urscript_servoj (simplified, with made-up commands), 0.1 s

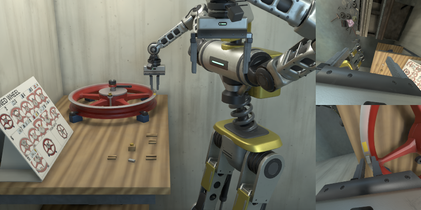R joints 45 133 -85 111 -69 53 -92, 116 -582 118, 0 0 -100, 90 -43 0, 20. L joints 161 60 -126 95 -56 115 -85, 340 350 433, 0 0 -100, 89 -46 0, 110. Torso joints 465. Base. Camera 799 1035 616, -38 -87 -32, -92 40 -1
right: servoj([0.7842, 2.3205, -1.4881, 1.9296, -1.2051, 0.9294, -1.6141])
right: rq_move(209)
left: servoj([2.8016, 1.0504, -2.1911, 1.6581, -0.9688, 2.0135, -1.4910])
left: rq_move(0)
set_torso([0.465])
set_base([0.000, 0.000, 0.0000])

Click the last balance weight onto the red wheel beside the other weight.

right: servoj([0.7461, 2.3566, -1.3898, 2.0266, -1.2056, 0.9553, -1.4011])
right: rq_move(188)
left: servoj([2.7999, 1.0494, -2.1915, 1.6561, -0.9693, 2.0128, -1.4926])
set_base([0.000, 0.000, 0.0004])
